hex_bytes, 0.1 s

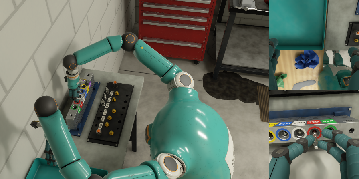R -311 1161 1000, -2 100 -4, -19 -4 -98, 8, tips 0 -8 144, 12 22 146, -12 13 145. L -291 970 590, 0 100 0, 24 0 97, 126, tips 0 75 145, 12 -74 147, -12 -74 147. Base. Camera 1305, 0 74 67, 100 1 0

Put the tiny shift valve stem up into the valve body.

7F47FC835800800800FFF800800800800800800800800800800800800800800800000800800800800800800800800800800800800
